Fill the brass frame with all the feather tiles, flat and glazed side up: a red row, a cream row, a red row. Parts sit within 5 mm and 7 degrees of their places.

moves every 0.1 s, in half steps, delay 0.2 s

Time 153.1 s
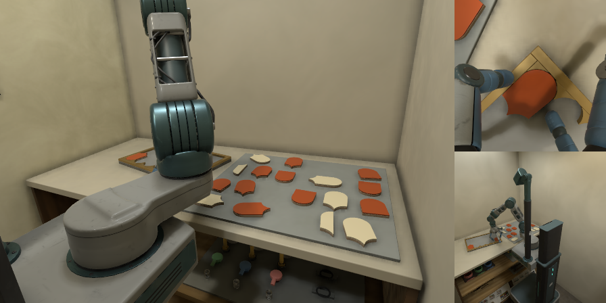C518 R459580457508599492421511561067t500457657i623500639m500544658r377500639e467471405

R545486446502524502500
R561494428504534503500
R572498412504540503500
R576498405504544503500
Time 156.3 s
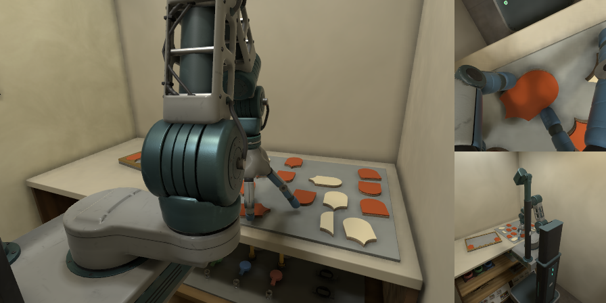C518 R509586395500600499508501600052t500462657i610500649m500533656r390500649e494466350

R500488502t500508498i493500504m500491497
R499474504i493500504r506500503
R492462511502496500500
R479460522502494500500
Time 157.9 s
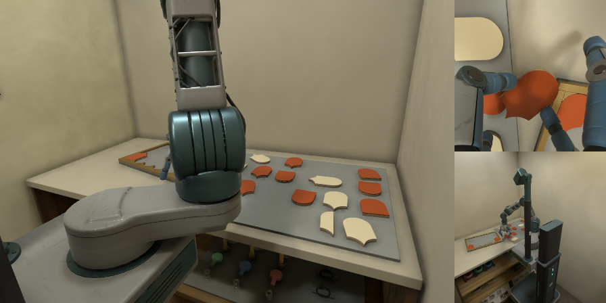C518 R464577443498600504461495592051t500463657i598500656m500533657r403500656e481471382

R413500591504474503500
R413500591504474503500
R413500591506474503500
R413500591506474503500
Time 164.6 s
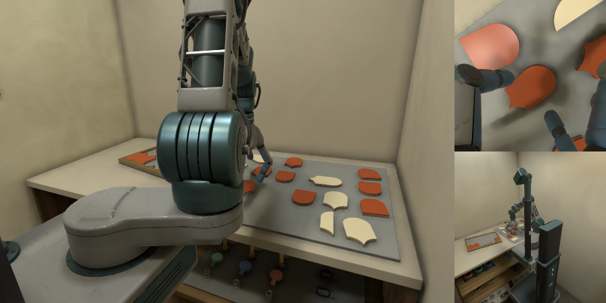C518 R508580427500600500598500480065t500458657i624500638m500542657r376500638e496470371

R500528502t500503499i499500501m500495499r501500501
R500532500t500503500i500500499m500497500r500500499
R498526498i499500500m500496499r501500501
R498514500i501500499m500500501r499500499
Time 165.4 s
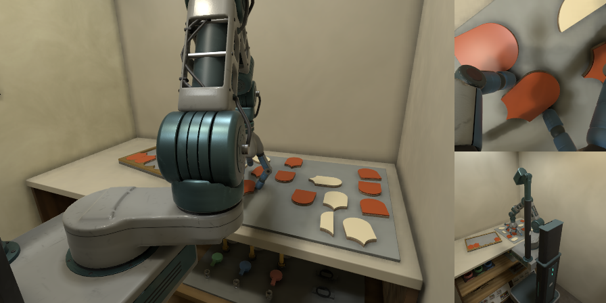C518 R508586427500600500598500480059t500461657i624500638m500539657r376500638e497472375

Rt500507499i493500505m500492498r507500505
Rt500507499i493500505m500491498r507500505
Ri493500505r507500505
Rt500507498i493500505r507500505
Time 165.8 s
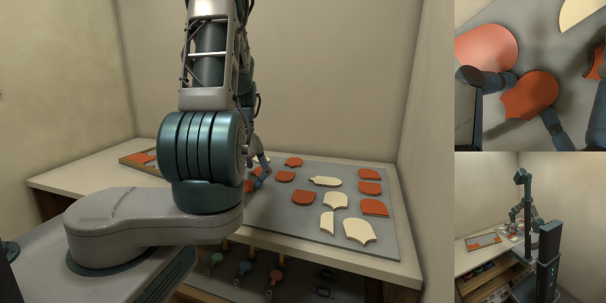C518 R508586427500600500598500480052t500463656i616500644m500534656r384500645e497472375

Rt500508498i493500505m500491497r507500505
R502502500i493500504r507500504
R500490500i493500504r507500504
R500474500500498498500i492500504
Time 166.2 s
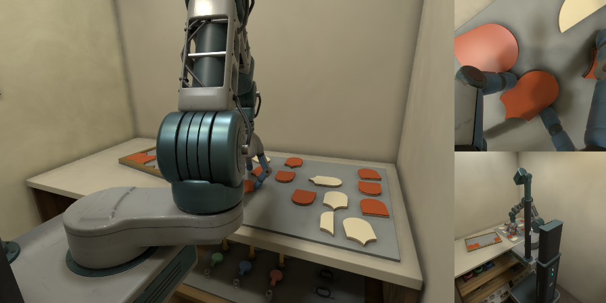C518 R508586427500600500598500480051t500463657i608500650m500534656r392500651e497472375

R489462506500490498500i493500504m500490497r506500503
R474460517500476500500
R450470537498454498500
R428482553499432496500i498500501r503500501
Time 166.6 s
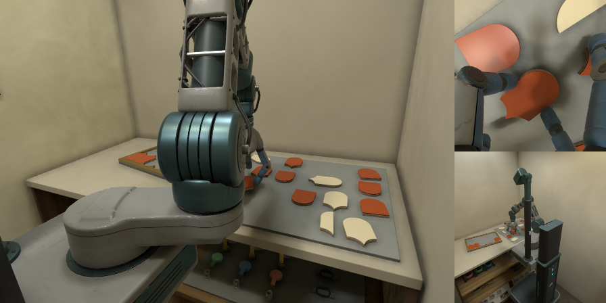C518 R506580428500600500599500485051t500464657i600500654m500534656r399500654e495470372

R407492567501414496500
R396498573501402496500e459514555
R392500575503398496500e457518555
R391500577505398497500e454518556
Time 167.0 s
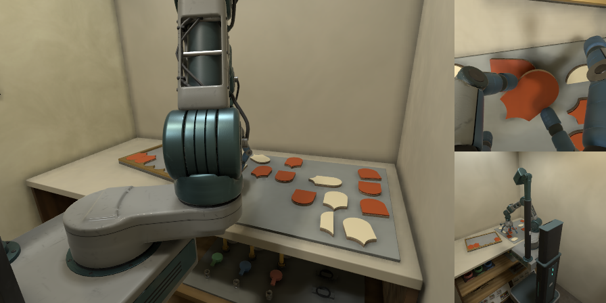C518 R487577442503600501588497547051t500464657i598500656m500534657r403500656e487471382

R392500575505398497500e452516558
R393500577504398499500e454518560
R393500577506398499500e454524560
R394500575506398501500e453526562
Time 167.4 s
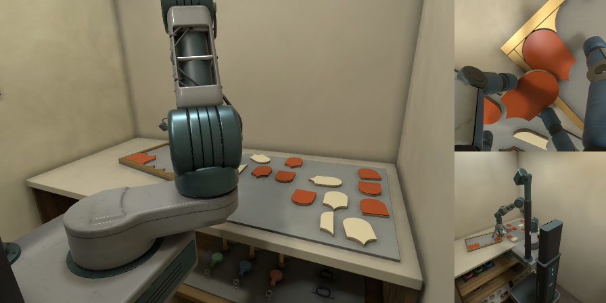C518 R467577456503600505540494592051t500464657i598500656m500534657r403500656e477475394

R392500575506398501500e454532560
R395500577506400501500
R405504569506410503500
R419510560504422503500
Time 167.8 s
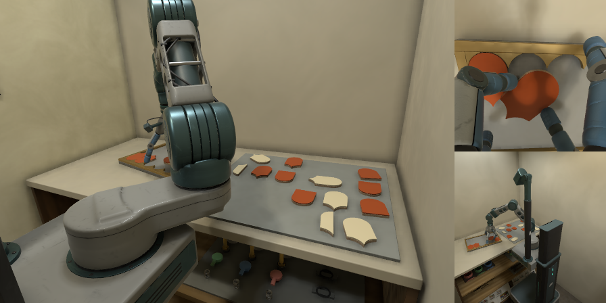C518 R443577473497600508466491593051t500464657i598500656m500534657r403500656e467482408

R443514542504444503500
R466514526504466503500
R486510509502486502500
R495504503502496500500
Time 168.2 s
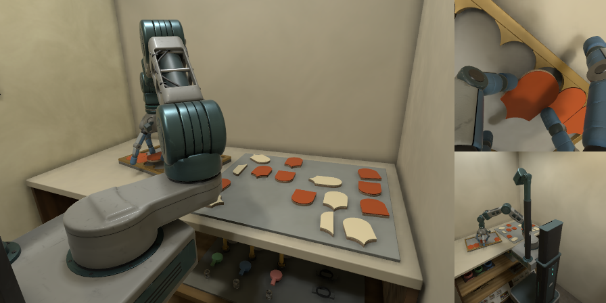C518 R428579484491599507424489564051t500464657i598500656m500534657r403500656e460488419

R500500500502500500500
hold
hold
R502502502
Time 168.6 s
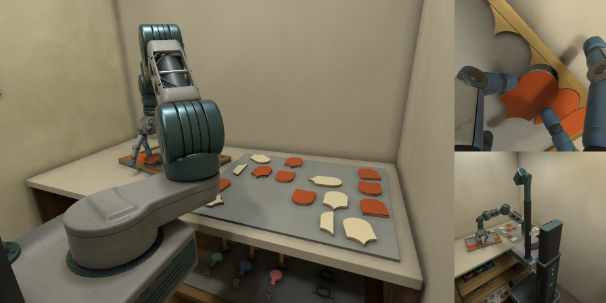C518 R427580485490599507422488561051t500464657i598500656m500534657r403500656e460488419

R502506502500500502500
R502512502
R502516500
R500512498
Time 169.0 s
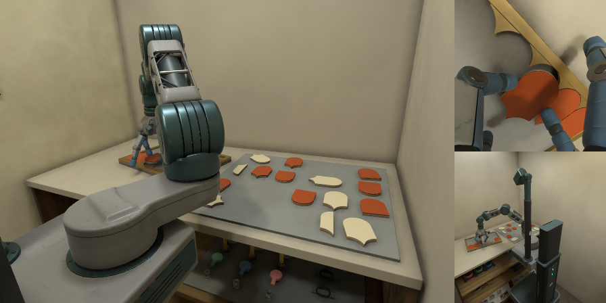C518 R427581485489599507422487561051t500464657i598500656m500534657r403500656e460489420

R498508498
R495504493
R490502490
R492500490m500488496
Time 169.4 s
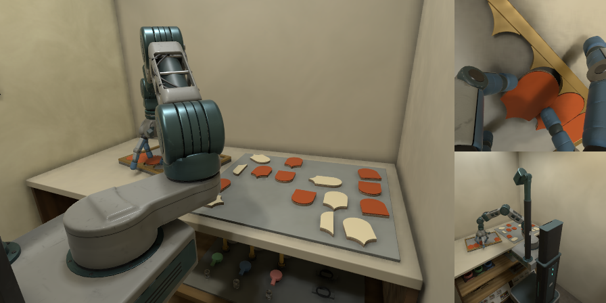C518 R427584485489599507422487561051t500464657i598500656m500535657r403500656e460490420

hold
hold
Rt500505499m500491497
Rt500501500m500497499
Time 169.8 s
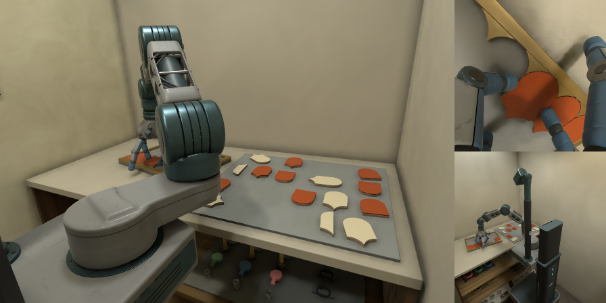C518 R426584484489599507422487561051t500465657i598500656m500535657r403500656e460489419

Rt500499500m500501500
Rt500496500m500503500
Rt500495500m500504500
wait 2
Rt500497500
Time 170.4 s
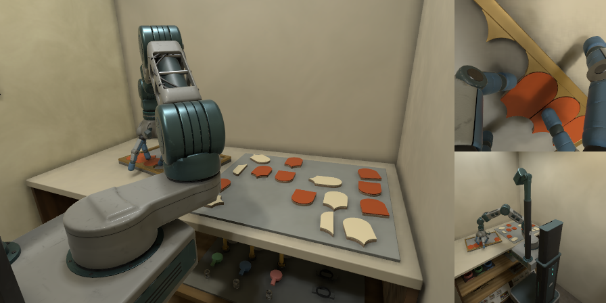C518 R425583483489599507422487561057t500462656i598500656m500538657r403500656e460489419

hold
R502498500
R500494500
R500482500i505500498m500501500r495500498
R502472500t500500501i514500492m500502500r486500492
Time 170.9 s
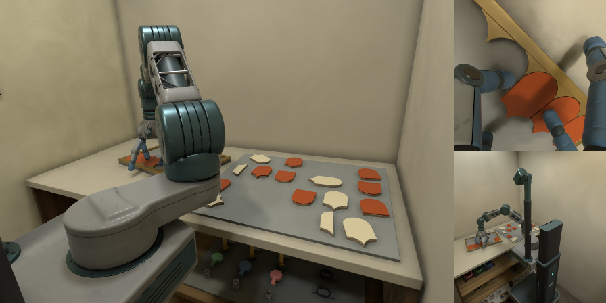C518 R426583484489599507422487561062t500459656i598500656m500540657r403500656e460489419

R513470496i518500489r485500492
R530476492498498500500t500500501i518500488r485500491
R560482483498496498500t500499500i514500490m500501500r487500491
R589490475498496498500i509500492r488500491
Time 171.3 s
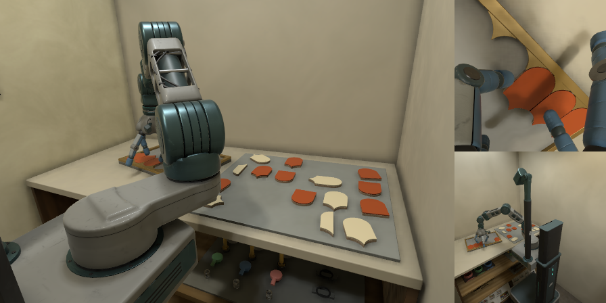C518 R427578483489599507422487561064t500458657i611500648m500541657r391500649e462486417

R610494467498494498500
R625498463497492495500i503500497r494500495e563488459
R630500460497492495500i502500498
R630500460497494495500
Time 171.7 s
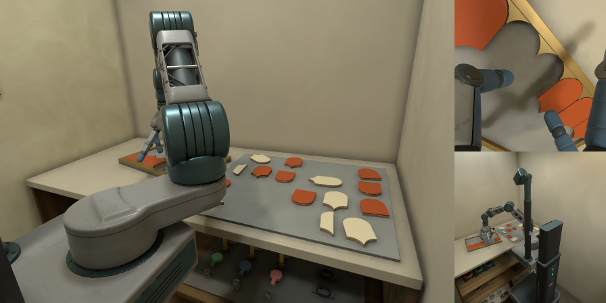C518 R447576477491599506419489558065t500457657i622500640m500542657r378500640e474482409

R630500460497494495500
R630500460497492495500
R630500460497492495500
R632500463497494493500
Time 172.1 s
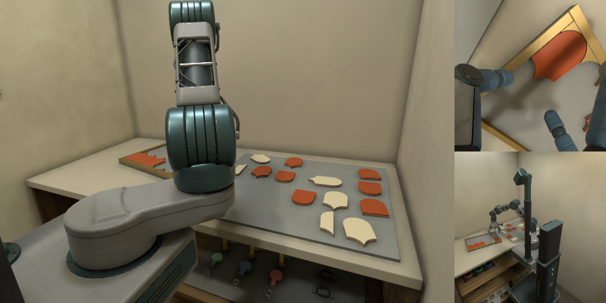C518 R475576469494600504416493553065t500457657i624500638m500542657r376500638e486480400

R630500462497494493500
R628500462497494495500e550508473
R617504464497494495500e547516479
R600512469497494495500e537512487
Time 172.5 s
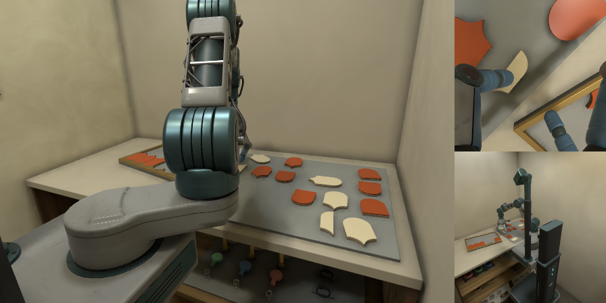C518 R507576459497600501412497548065t500457657i624500638m500542657r376500638e497480394

R569518479
R543520488
R519512496500500498500
R504504499
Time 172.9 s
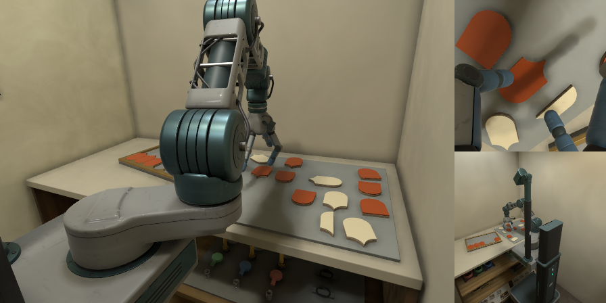C518 R523579454499600500411499545066t500457657i624500638m500542657r376500638e504482393

hold
hold
R500514500t500503500m500498500
R500526500i499500501m500496500
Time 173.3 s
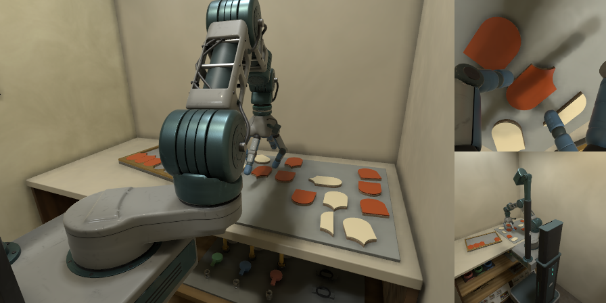C518 R524580454499600500411499545066t500457657i624500638m500542657r376500638e504482393

R500530500i500500499m500498500
R500526500t500502500i499500501m500496500
R500516500t500499500i501500499m500501500
Rt500503499i499500501m500496499r501500500
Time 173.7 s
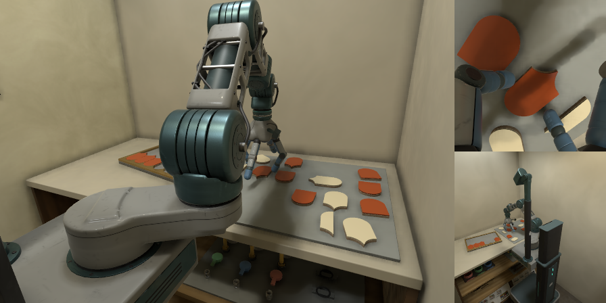C518 R524585454499600500411499545060t500460657i623500638m500539657r376500638e505484395

Rt500499501i501500500m500501501r500500499
Rm500502501
Rt500501500m500498500r499500500
R500504500500500500500t500505499i497500503m500492498r501500501
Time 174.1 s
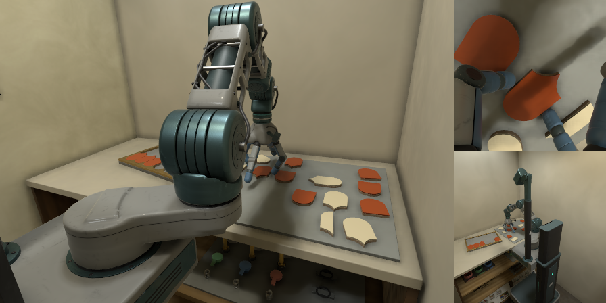C518 R524586454500600500411500546058t500461657i624500638m500538657r377500638e505484395

Rt500508498i493500506m500487496r504500504
R500504500i493500506r507500506
Rt500506498i493500506m500489497r507500505
Ri493500505r507500505
